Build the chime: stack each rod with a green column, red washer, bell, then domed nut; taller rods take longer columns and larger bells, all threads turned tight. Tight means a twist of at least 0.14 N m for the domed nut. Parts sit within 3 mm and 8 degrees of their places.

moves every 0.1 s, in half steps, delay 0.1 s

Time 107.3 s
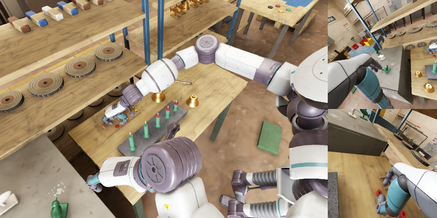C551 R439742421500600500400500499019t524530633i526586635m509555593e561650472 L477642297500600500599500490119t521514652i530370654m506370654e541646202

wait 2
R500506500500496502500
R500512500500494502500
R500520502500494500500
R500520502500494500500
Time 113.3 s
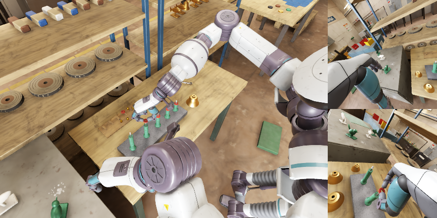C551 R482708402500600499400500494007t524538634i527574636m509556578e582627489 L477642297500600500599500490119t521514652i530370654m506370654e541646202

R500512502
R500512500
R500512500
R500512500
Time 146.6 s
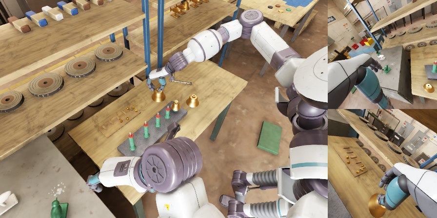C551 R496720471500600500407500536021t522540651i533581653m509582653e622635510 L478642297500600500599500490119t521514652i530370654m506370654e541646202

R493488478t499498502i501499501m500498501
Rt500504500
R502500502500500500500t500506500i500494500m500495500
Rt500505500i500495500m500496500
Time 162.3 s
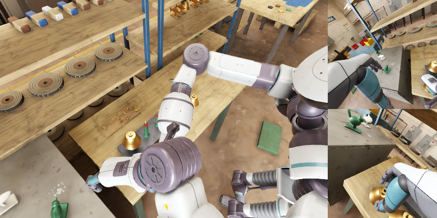C551 R479740348500600500407500536055t522520653i533596655m509594655e541642438 L477642297500600500599500490119t521514652i530370654m506370654e541646202

Ri500494500m500494500
R500500500t499504500i500494500m500494500
Rt499504500i500494500m500494500
Rt500505500i500494500m500499500
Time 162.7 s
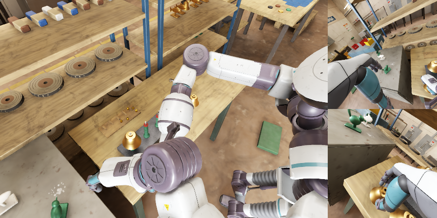C551 R479741348500600500407500536044t522524653i533589655m509587655e541642438 L477642297500600500599500490119t521514652i530370654m506370654e541646202

Rt500505500i500494500m500501499
Rt500500499i500494500
Rt500502499i500498499m500497499
Rt501509499i500496499m500494499
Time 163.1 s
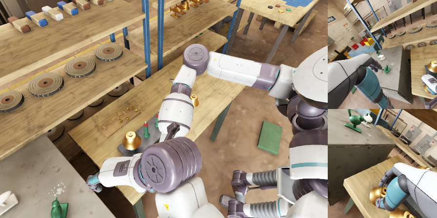C551 R479741348500600500407500536038t521526654i534584655m509586655e541642438 L478642297500600500599500490119t521514652i530370654m506370654e541646202

Rt501516497i499494498m500492498
Rt502520496i499492498m499491497
Ri499492498
Ri499491498m499491497
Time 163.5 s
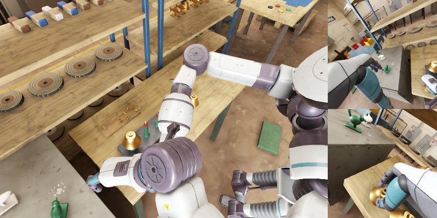C551 R479741348500600500407500536035t522528653i534582655m509584654e541642438 L478642297500600500599500490119t521514652i530370654m506370654e541646202

Rt501518496
R500490500
R502476502
R504450511
R509430523
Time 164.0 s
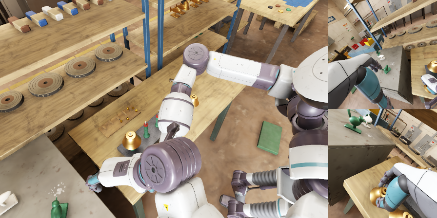C551 R479739348500600500407500536034t521528653i534582655m509584654e542641438 L477642297500600500599500490119t521514652i530370654m506370654e541646202

R517420545e527440551
R526422565e537440564
R531428581e548448578
R534438588e556454586
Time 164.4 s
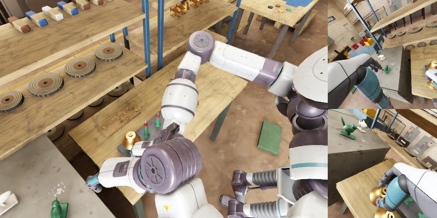C551 R482723356499600500407499536034t521528653i534582655m509584654e547630448 L477642297500600500599500490119t521514652i530370654m506370654e542646202

R533444591e561458583
R537452592e565464584
R535454592e570466579
R534466588
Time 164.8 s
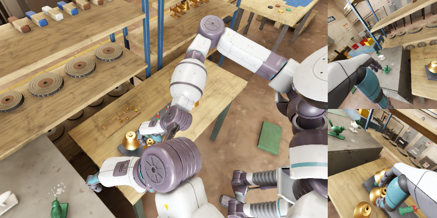C551 R490711375499600500407499536034t521528653i534582655m509584654e560621466 L477642297500600500599500490119t521514652i530370654m506370654e542645202

R525470571
R524480559
R522478558
R524476567
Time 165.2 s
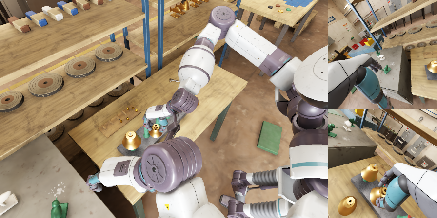C551 R496705391499600500407500536034t521528653i534582655m509584654e573618480 L478642297500600500599500490119t521514652i530370654m506370654e542645202

R531474581e576488556
R538474595500502498500e589490561
R541476601e599498563
R538482603e603502560
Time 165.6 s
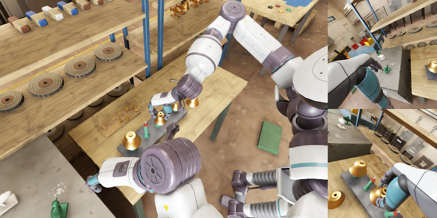C551 R503700407500600500407500537034t521528653i534582655m509584654e589616492 L477642297500600500599500490119t521514652i530370654m506370654e542646202

R535496598e600514555
R533512589e592520547
R526534567
R515550544
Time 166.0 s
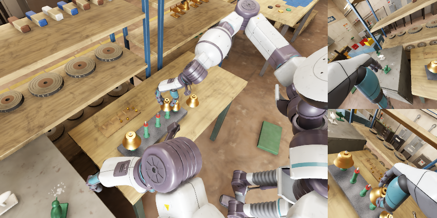C551 R511700428500600500407500537034t521528653i534582655m509584654e610619503 L478642297500600500599500490119t521514652i530370654m506370654e542645202

R508564520
R501562506
R500546500
R500528500
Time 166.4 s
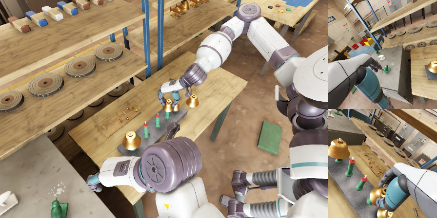C551 R513712434500600500407500537034t521528653i534582655m509584654e614626506 L477642297500600500599500490119t521514652i530370654m506370654e542645202

R502512498
R502504498e496498499
Re500494498
hold
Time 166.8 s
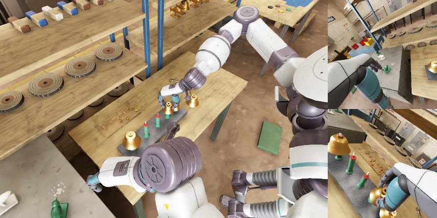C551 R513716434501600500407500537034t521528653i534582655m509584654e613628506 L477642297500600500599500490119t521514652i530370654m506370654e542645202

hold
hold
hold
hold
R498500500
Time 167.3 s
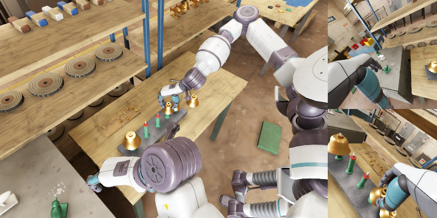C551 R513716434500600500407500537034t521528653i534582655m509584654e613628506 L477642297500600500599500490119t521514652i530370654m506370654e541646202

R496502499
R496504499
R498508498
R500510498
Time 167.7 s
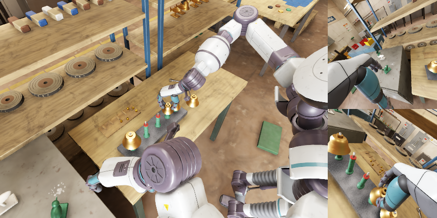C551 R512717434500600500407500537034t521528653i534582655m509584654e612628506 L477642297500600500599500490119t521514652i530370654m506370654e541646202

R502510500
R502510500
R500512500
R500512500
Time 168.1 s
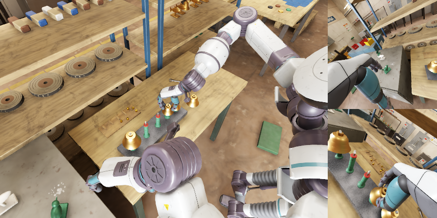C551 R513720434500600500407500537034t521528653i534582655m509584654e612630506 L477642297500600500599500490119t521514652i530370654m506370654e541646202

R500510500
R500508500
R500510498
R500510498m500490497
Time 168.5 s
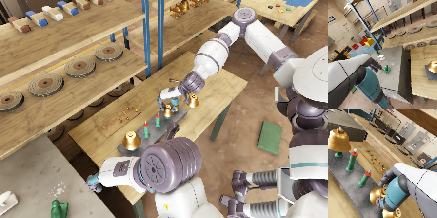C551 R513722434500600500407500537034t521528653i534582655m509584654e611631506 L477642297500600500599500490119t521514652i530370654m506370654e541646202

R500510500
hold
hold
hold
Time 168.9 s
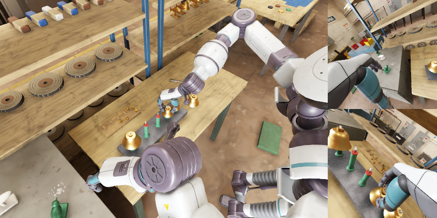C551 R513724434500600500407500537034t521528653i534582655m509584655e611632506 L477642297500600500599500490119t521514652i530370654m506370654e541646202

R500502500t502512498i499494498m500494498
Rt500503500i500499500m500498500
Rt500499500i500501500m500501500
R500500500
R500492500i500501500m500501500
R500480500t500499500i500501500m500501500
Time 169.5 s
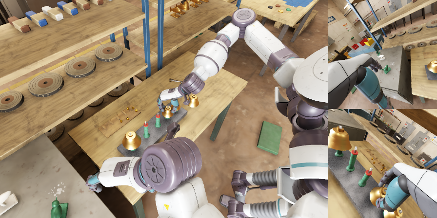C551 R513724434500600500407500537038t521526653i534583655m509585655e610632506 L477642297500600500599500490119t521514652i530370654m506370654e541646202

R500456500t500497500i500504500m500504500e506472499
R499440496t500493500i500510500m500508500e509462498
R497434479500498500500t500491500i500513500m500511500
R493442459500494498500t500490500i500513500m500511500
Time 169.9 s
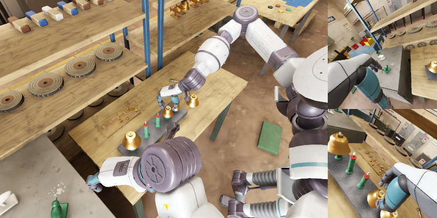C551 R512716434500600500407500537045t521523653i534588655m509589655e612627506 L477642297500600500599500490119t521514652i530370654m506370654e541645202

R484458433500492498500t501490500i500511500m500510500
R479472413500490500500t501494500e432472464
R477490403500488500500t500498500e421478458
R478500405500488500500t500501500e420488453
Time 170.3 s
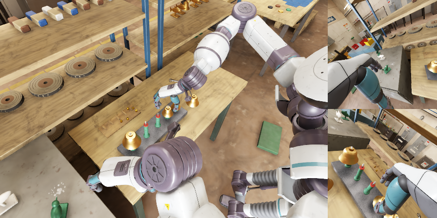C551 R510706421500600500405501532070t521512653i534602655m509602655e603621501 L478642297500600500599500490119t521514652i530370654m506370654e542645202

R484506418500490500500e432494458
R488508434500492500500
R490506446498494500500
R489508450498494500500
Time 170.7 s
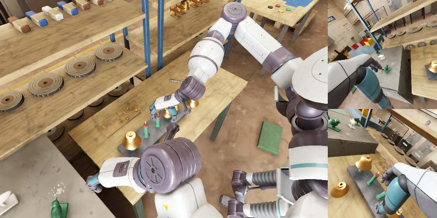C551 R506707403501600501403501525070t521513653i534603655m509603655e588620492 L477642297500600500599500490119t521514652i530370654m506370654e541646202

R485514439500492500500
R482518424500492502500
R481528410500490502500e429512443
R480538407500490500500e427516434
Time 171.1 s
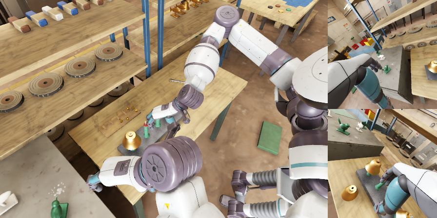C551 R502709390501600500402501520070t521513653i534603655m509603655e577621484 L478642297500600500599500490119t521514652i530370654m506370654e541646202

R480548414500490500500e432526438
R484560425498490500500e442542446
R489560448e459540462
R494556472500496502500e474540478
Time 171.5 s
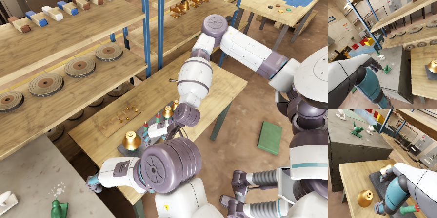C551 R498719372501600501401501512070t521513653i534603655m509603655e563626471 L477642297500600500599500490119t521514652i530370654m506370654e542645202

R496538489e488530491
R499524496e493520494
R500510500e500508502
R500506500e500504500
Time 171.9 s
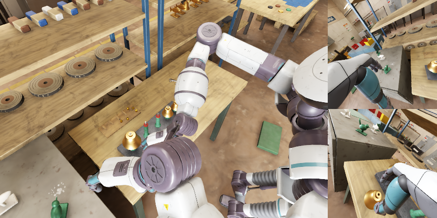C551 R497728368501600501401501511070t521513653i534603655m509603655e559633467 L477642297500600500599500490119t521514652i530370654m506370654e541646202

hold
hold
hold
hold
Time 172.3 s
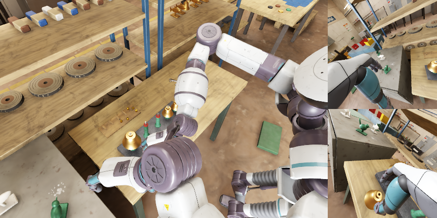C551 R497729368501600501401500511070t521513653i534603655m509603655e558633467 L477642297500600500599500490119t521514652i530370654m506370654e542645202

hold
R500510500t500504500i500497500m500496500
R502524500498500500500t500505500i500495500m500495500
R502542500t500505500m500495500
R500550500t500504500i500495500m500494500
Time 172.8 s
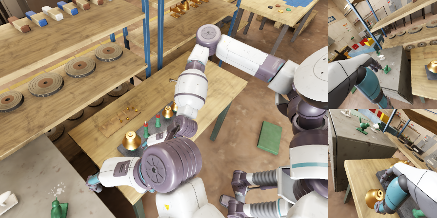C551 R497732368501600500401501511063t522516653i534600655m509599655e558635467 L478642297500600500599500490119t521514652i530370654m506370654e542645202

R500544500t500504500i500495500m500494500
R500530500t500504500i500494500m500494500
R500512500500500502500t500504500i500494500m500494500
Rt500504500i500494500m500494500
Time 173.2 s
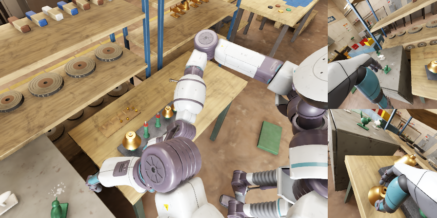C551 R497740368501600500401501511052t522521653i534594655m509592655e557641467 L477642297500600500599500490119t521514652i530370654m506370654e542645202

Rt500504500i500494500m500494500
Rt500504500i500494500m500499500
Rt499500500i500494500
Rt500504499i499497499m500497498
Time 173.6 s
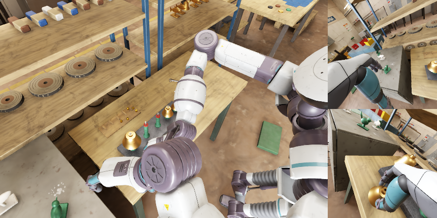C551 R497740368500600500401500511044t522524654i534587655m509588655e558641467 L477642297500600500599500490119t521514652i530370654m506370654e542645202

Rt500511498i499495498m500493498
Rt501518497i499493498m500491498
Rt502518497i499492498m500491498
Rt502519496i499491498m500491497
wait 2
R500490500
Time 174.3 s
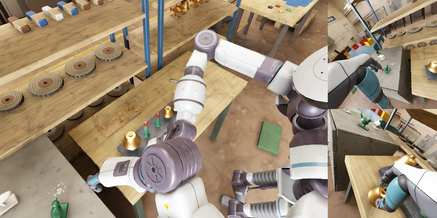C551 R497740368500600500401500511041t522525653i534586654m509586654e558641467 L477642297500600500599500490119t521514652i530370654m506370654e542645202

R500474502
R500448508e509462506
R500424516e517444514
R501408531e532434530
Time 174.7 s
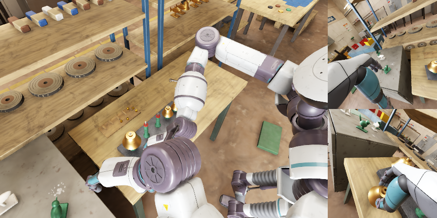C551 R497733369500600500401500511041t522525653i534587654m509586654e559638468 L477642297500600500599500490119t521514652i530370654m506370654e542645202

R501404549e548436544
R502408566e560440552
R501418576e565448556
R501432576e566458552 Le503496497
